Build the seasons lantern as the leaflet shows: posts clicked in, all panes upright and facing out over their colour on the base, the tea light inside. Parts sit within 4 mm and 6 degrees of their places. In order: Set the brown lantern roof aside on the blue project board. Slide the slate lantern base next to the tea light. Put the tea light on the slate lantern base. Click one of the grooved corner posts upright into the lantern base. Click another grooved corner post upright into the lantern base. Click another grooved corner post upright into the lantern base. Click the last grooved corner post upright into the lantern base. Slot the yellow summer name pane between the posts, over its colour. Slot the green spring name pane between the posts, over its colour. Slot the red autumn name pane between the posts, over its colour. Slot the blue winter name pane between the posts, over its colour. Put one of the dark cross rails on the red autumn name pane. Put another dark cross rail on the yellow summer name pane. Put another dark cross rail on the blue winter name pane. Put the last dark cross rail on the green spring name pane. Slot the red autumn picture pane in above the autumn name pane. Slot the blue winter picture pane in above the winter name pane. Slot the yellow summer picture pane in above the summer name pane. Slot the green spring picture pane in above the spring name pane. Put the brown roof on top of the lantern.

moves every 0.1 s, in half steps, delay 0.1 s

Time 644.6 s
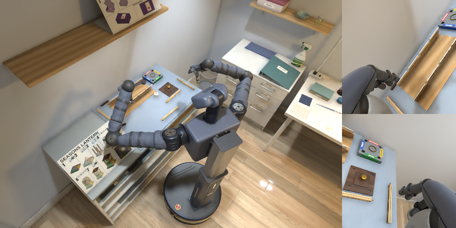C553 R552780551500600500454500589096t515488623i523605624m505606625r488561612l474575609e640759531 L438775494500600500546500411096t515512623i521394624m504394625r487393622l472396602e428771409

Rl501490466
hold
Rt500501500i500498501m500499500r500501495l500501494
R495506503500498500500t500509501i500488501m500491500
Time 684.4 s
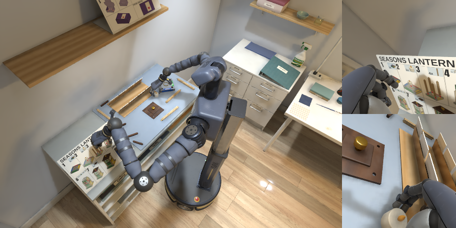C553 R481846565500600500411500454038t515519625i524572626m506572625r490541566l478539560e570759581 L412775402500600500599500513054t515501624i515406625m506457575r490460566l479461560e477751340

Rt500504500i500494500m500495500
Rt500500499i500493500m500495500
Rt500505499i499497499m500499499 L500500500500502500500
Rt501515497i499495498m500496498r500500498l501500498
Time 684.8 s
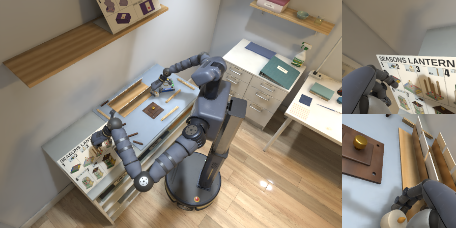C553 R481846565500600500411500455033t515519624i524567626m506568625r490541566l478539560e571759581 L412775402500600500599500513054t515501624i515406625m506457575r490460566l479461560e477751340

Rt502524495i499492497m499494497r500500497
Rt502520496r500500497l501500497
Ri499489497m500491497r500500497
Ri498489497r500500497l501500498
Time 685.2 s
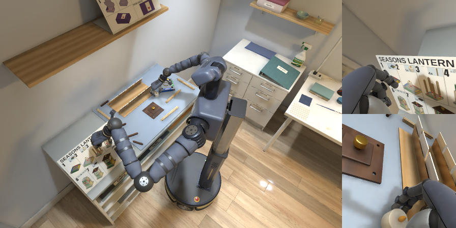C553 R481846565500600500411500455030t515523624i524568626m506569625r490541563l479539557e571759581 L412775402500600500599500512054t515501624i515406625m506457575r490460566l479461560e477751340

R500498500r500500497l500500498
R500492500
R500482500r500501497l500500498
R501468502500496500500
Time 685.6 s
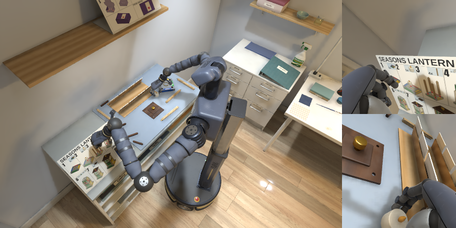C553 R481845565500600500411500455030t515523624i524568625m507568625r490540560l479539554e571759581 L412775402500600500599500512054t515501624i515406625m506457575r490460566l479461560e477751340

R505456507502492499500r500501498l500501498
R510456515502482499500
R517462524500468500500r499501498l500501499
R524472537499454498500
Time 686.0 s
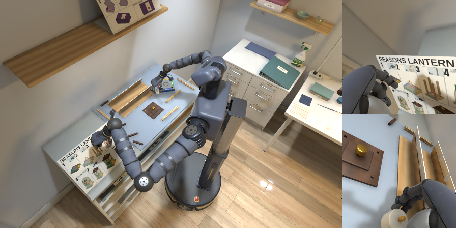C553 R483836567500600501416501446030t515523624i524568625m507568625r490542557l478540552e573756582 L412775402500600500599500512054t515501624i515406625m506457575r490460566l479461560e477751340

R530482545497442500500
R532488548498436501500t502521494i498488497r500501499l500501499e473504500
R533492550500436500500t502522494m499490497 Le500492497
R532494548500436500500
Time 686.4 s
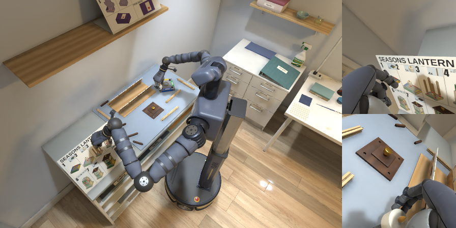C553 R488833576500600500441500420030t515523624i524568625m507568625r490542556l478541552e571756582 L412775402500600500599500512054t515501624i515406625m506457575r490460566l479461560e477751340

R534496547500436500500
R535498549502434499500
R535502549502436499500
R531508544500442497500
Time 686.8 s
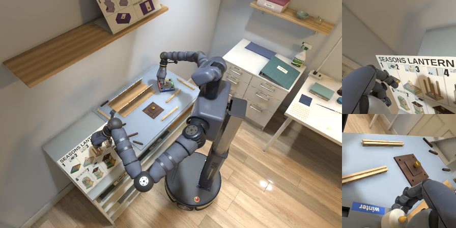C553 R496832587499600500490499401030t515523624i524568626m506568625r490543556l478542551e562758580 L412775402500600500599500512054t515501624i515406625m506457575r490460566l479461560e477750339

R527514538500452497500
R517516524502466499500
R510514515502480499500
R505508507
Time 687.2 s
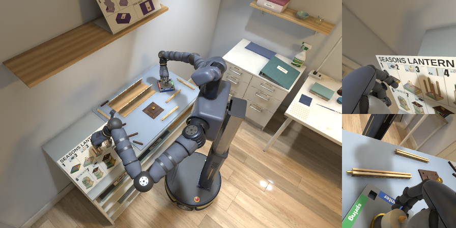C553 R501834594500600499520499402030t515523624i524568626m506568625r490543556l478542551e553761578 L412775402500600500599500512054t515501624i515406625m506457575r490460566l479461560e477750339

R501504502502498499500
hold
R500500500
hold
R501504502
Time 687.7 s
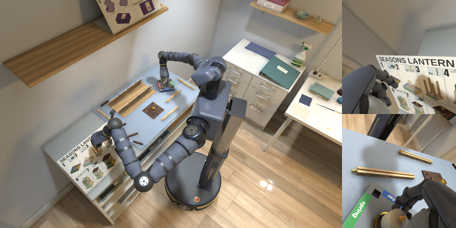C553 R501835595500600500522500403030t515523624i524568626m506568625r490543556l478542551e552761577 L412775402500600500599500512054t515501624i515406625m506457575r490460566l479461560e477750339

R501510502
R501516502501500502500
R501518502
R501514502
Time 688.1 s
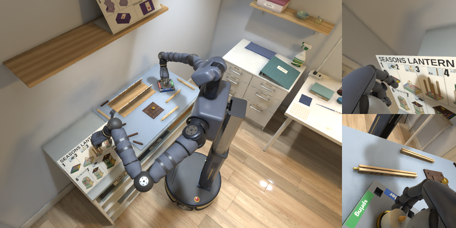C553 R501838595500600500522500403030t515523624i524568626m506568625r490543556l478542551e551762577 L412775402500600500599500512054t515501624i515406625m506457575r490460566l479461560e477750339

R500510500
R500506500
hold
hold
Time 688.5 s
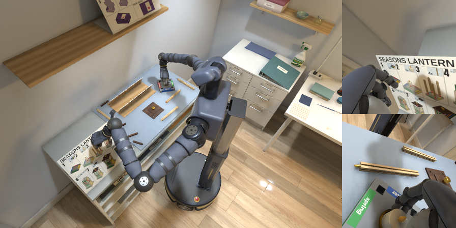C553 R501840595500600500522500403030t515523624i524568626m506568625r490543556l478542551e550763576 L412775402500600500599500512054t515501624i515406625m506457575r490460566l479461560e477750339

Rt501511498i499494499m500495499
R500498500t500501500i500499500m500499500
Rt500499500i500501500m500501500
R500496500498500501500t500498500i500503500m500503500
R500490500t500497500i500504500m500504500
R502480499500500500500t500493500i500509500m500508500r500499502l500499501
R502464499t500492500i500511500m500510500r500498506l501497503
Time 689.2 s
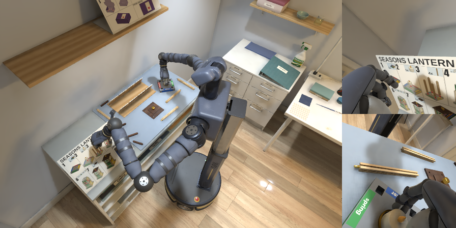C553 R501839595499600499522500403036t515520625i524571626m506572625r490543556l478542551e551763577 L412775402500600500599500512054t515501624i515406625m506457575r490460566l479461560e477750339

R503450498500498500500r500499504l501498505e522470514
R508444487500492500500r500497504l501499503
R515450470500482500500r500499505l500500502
R529472448500468500500l500500502
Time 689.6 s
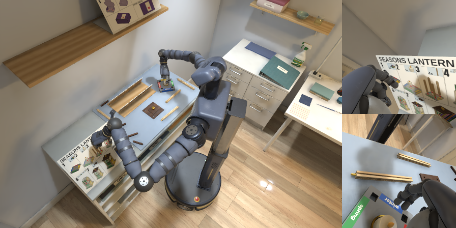C553 R502831595499600500524500403054t515513625i524581626m506581625r490541560l478539555e556757579 L412775402500600500599500512054t515501624i515406625m506457575r490460566l479461560e477750339

R541498429499456498500r500501503
R549526417500448497500m501500500l501500502
R550544415502446499500r500500501
R545554422499452498500l501500502
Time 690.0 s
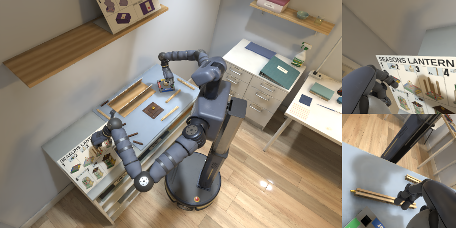C553 R510828580500600501552501415055t515512625i524582626m506582625r490540565l478539557e565755581 L412775402500600500599500512054t515501624i515406625m506457575r490460566l479461560e477750339

R538554436499460498500
R525542455500472500500l500500501
R514528475500484500500
R505514489
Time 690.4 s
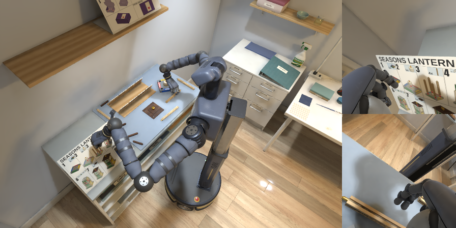C553 R518838567500600501574501433055t515512625i524582626m507581625r490540566l479539559e567758581 L412775402500600500599500512054t515501624i515406625m506457575r490460566l479461560e477750339

hold
hold
hold
R501508502t500505500i500496500m500495500
R501516502e494502499
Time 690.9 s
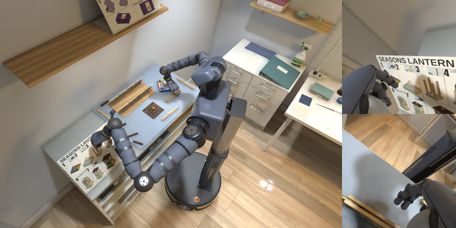C553 R519840565500600501577501436055t515512625i524582626m507581625r490540566l479539559e567759581 L412775402500600500599500512054t515501624i515406625m506457575r490460566l479461560e477750339

R500526500497500500500t500505500i500495500m500495500e489504498
R500532500t500504500i500494500m500495500
R500530500t500504500i500494500m500495500
R501520502t500504500i500493500m500495500
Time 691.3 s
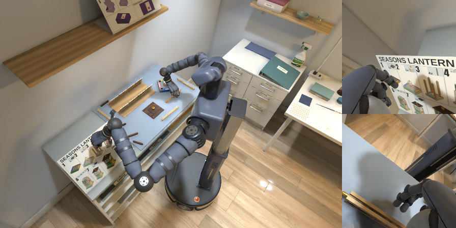C553 R519845565500600500577500436043t515517625i524576626m507575625r490540566l479539559e565760580 L412775402500600500599500512054t515501624i515406625m506457575r490460566l479461560e477750339

R500510500t500504500i500493500m500495500
Rt500505500i500493500m500495500
Rt500505500i500493500m500495500
Rt500505500i500493500m500495500
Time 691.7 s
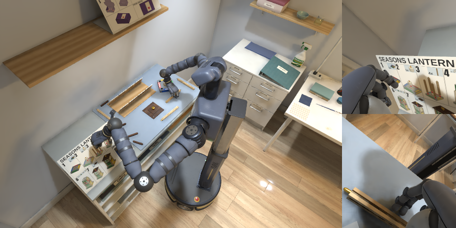C553 R519848565500600500577500436030t515522625i524567626m507568625r490540566l479539559e564761580 L412775402500600500599500512054t515501624i515406625m506457575r490460566l479461560e477750339

Rt500505500i500493500m500495500
Rt500506500i500492499m500494500
Rt500506500i500492499m500494500
Rt500503500m500494500
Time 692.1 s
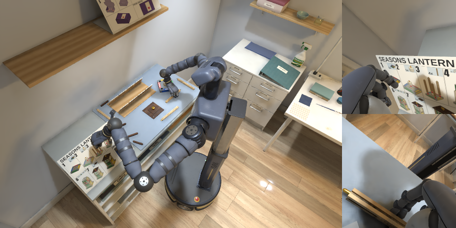C553 R519848565500600500577500436016t515529625i524558626m507562626r490540566l479539559e564761580 L412775402500600500599500512054t515501624i515406625m506457575r490460566l479461560e477750339

Rt500501499i499499499m500494499
Rm500494499
Rt501513497i499494498m499497498r500500499
Rt502522494i498490497m499495497r500500497l500500498
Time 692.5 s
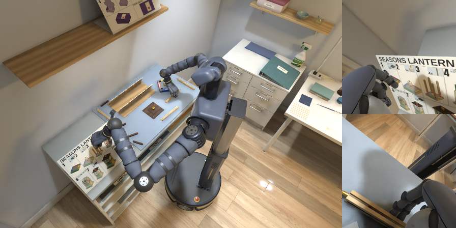C553 R519848565500600500577500436013t515528625i524556626m507556626r490540566l479539559e564761580 L412775402500600500599500512054t515501624i515406625m506457575r490460566l479461560e477750339

Rt502528491i497487496m499491495l501500497
Ri497486495r500500497
Rt502525491m499489494r500500497l501501497
Rr500500497
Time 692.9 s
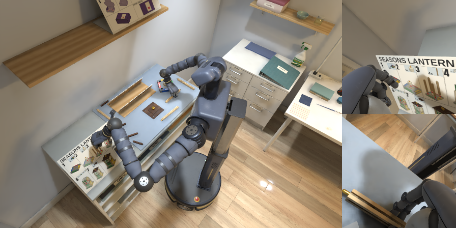C553 R519848565500600500577500436010t515531625i523556626m506557625r490540563l479539557e564761580 L412775402500600500599500512054t515501624i515406625m506457575r490460566l479461560e477750339

Rt502523492i497487495m499490495r500500497l500500498
R500490500t502520494i497489496m500492496r500501497l500500498
R500478500t502518494i498490496l500500498
R500462500t502516495i498491497m500493497r500501498l500501498
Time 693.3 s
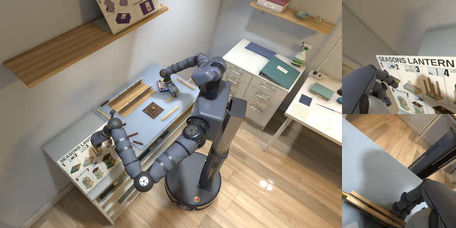C553 R519847565500600500577500436010t514531625i524556626m506557625r490540559l479540554e564761580 L412775402500600500599500512054t515501624i515406625m506457575r490460566l479461560e477750339

R502450499t502515496
R501452502i498492497m499494497r499501498l500501499
R500466500t502514496l500501499
R500482500r500501499
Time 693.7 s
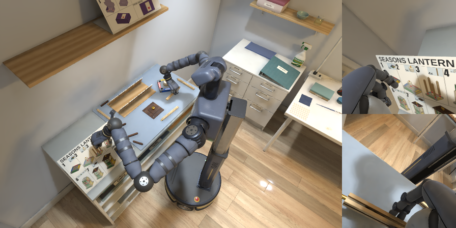C553 R519838565500600500577500436011t514530625i524556626m507557625r490541557l478541552e567757581 L412775402500600500599500512054t515501624i515406625m506457575r490460566l479461560e477750339

Ri498493497r500502499
Rm499495498
hold
Rt503513497
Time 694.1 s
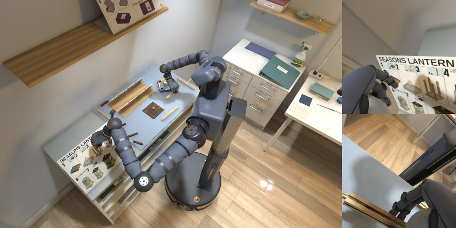C553 R519836566500600500577500436011t514530625i524556626m507557625r490543556l478541551e568756581 L412775402500600500599500512054t515501624i515406625m506457575r490460566l479461560e477750339

B500500495
Ri499493498 B500500487
B500500476
B500500467
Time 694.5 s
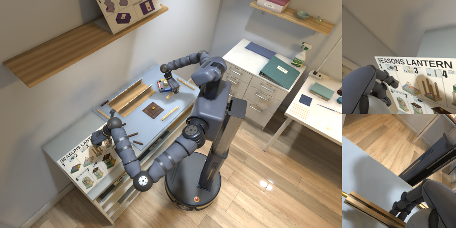C553 R520836566500600500576500435011t515530625i524556626m506557625r490543556l478541551e570756581 L411775403500600500599500511054t515501624i515406625m506457575r490460566l479461560e476750341

R504500502 L501498504 B500500458
B500500450
L500500503 B500500443
B500500436
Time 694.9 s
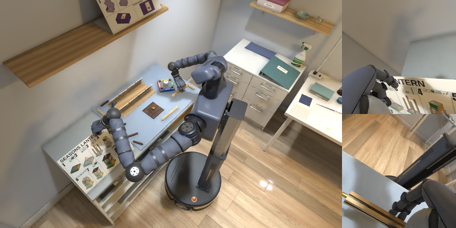C553 R533836571500600500569500428011t515530625i525556626m506557626r490543556l478541551e586756581 L408775421500600500600500501054t515501624i515406625m506457575r490460566l479461560e464750353

B500500430
R501500501 B500500425
B500500422
R503500500 L502498501 B500500420
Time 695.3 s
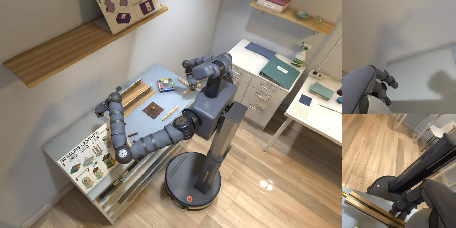C553 R563836576500600500551500414011t515530625i525556626m506557626r490543556l478541551e614756575 L407775458500600500598500479054t515501624i515406625m506457575r490460566l479461560e448750377

B500500418
B500500417
B500500417
B500500420
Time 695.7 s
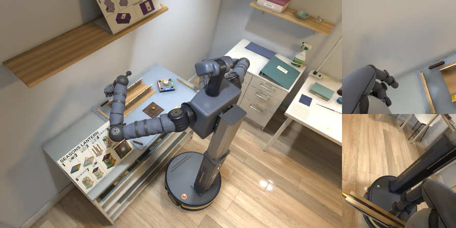C553 R596836574500600500529500404011t515530625i525556626m506557626r490543556l478541551e645756561 L416775497500600500590500456054t515501624i515406625m506457575r490460566l479461560e436750409

B500500423
B500500427
B500500432
B500500439
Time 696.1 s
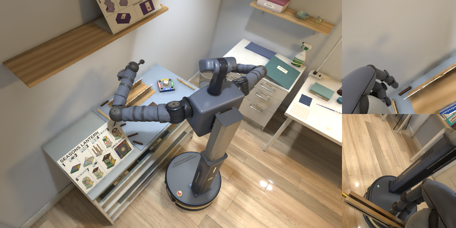C553 R625836565500600500506500400011t515530625i525556626m506557626r490543556l478541551e670756541 L433775532500600500577500436054t515501624i515406625m506457575r490460566l479461560e432750441

R498500500t501513496i498492497 B500500446
L498500498 B500500453
B500500462
R498498500 B500500471
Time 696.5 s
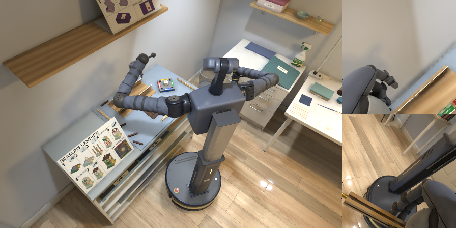C553 R645836555500600500490500401011t514530625i525555626m506557626r490543556l478541551e685756523 L450775553500600500565500424054t515501624i515406625m506457575r490460566l479461560e434750464

L498500498 B500500481
B500500490
R498500502 L496500496
hold
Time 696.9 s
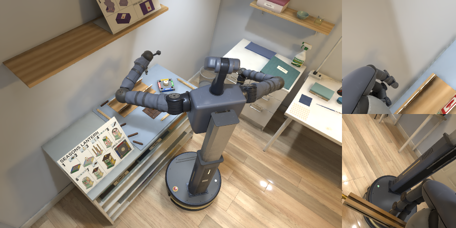C553 R652836550500600500483500401011t514530625i525555626m506557626r490543556l478541551e690756516 L457775561500600500560500420054t515501624i515406625m506457575r490460566l479461560e435750472

hold
hold
R498500500
R488498503500506496500
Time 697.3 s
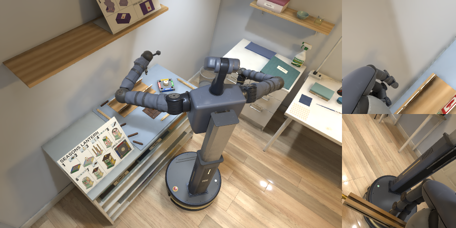C553 R652836550500600500483500401011t514530625i525555626m506557626r490543556l478541551e690757516 L456775560500600500560500420054t515501624i515406625m506457575r490460566l479461560e435750472

R472494506497516492500
R447490515495530484500
R426486523494540476500
R410484526490550473500
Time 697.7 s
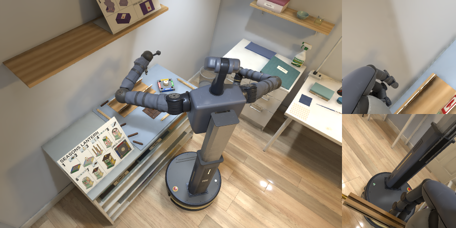C553 R644835552508600496468499405011t514530625i525555626m506557626r490543556l478541551e687758519 L456775560500600500561500420054t515501624i515406625m506457575r490460566l479461560e435750472

R402482529486556473500
R400482531484558473500
R400482531480556476500e432516552
R401482533478556478500e430512548
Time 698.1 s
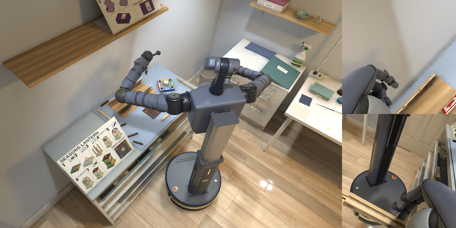C553 R624831558523595479434500425011t514530625i525555626m506557626r490543556l478541551e675764530 L456775560500600500561500420054t515501624i515406625m506457575r490460566l479461560e435750472

R402482533476558478500t503513497e429516542
R404484533472558482500e433516534
R406484532471558487500e436514528
R406484532471558489500e442514521
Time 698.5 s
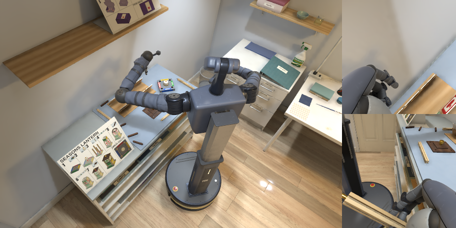C553 R603827564522584451409500459011t515530625i525555626m506557625r490543556l478541551e660767539 L456775560500600500561500420054t515501624i515406625m506457575r490460566l479461560e435750472

R406484530469558491500e447514517
R408486530469558495500
R410486530470558499500
R410488528468558503500
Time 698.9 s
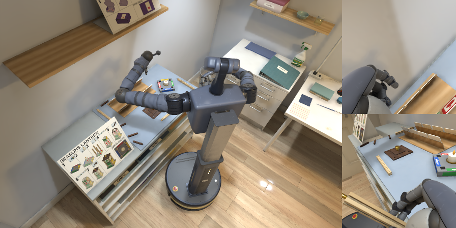C553 R582823570500569428400501501011t515530625i525555626m506557625r490543556l478541551e648770543 L456775560500600500561500420054t515501624i515406625m506457575r490460566l479461560e435750472

R412490528468558507500
R412490526471558511500
R412492526471558513500e499530484
R412492524471558517500e502532480
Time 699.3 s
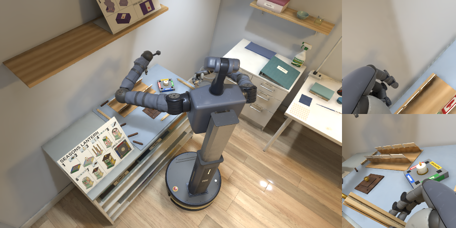C553 R561820576464550421409501542011t515530625i525555626m506557625r490543556l478541551e643776542 L456775560500600500561500420054t515501624i515406625m506457575r490460566l479461560e435750472

R412490522474558518500
R411492520476558522500
R409492518480560524500e488564455
R407492518482560526500
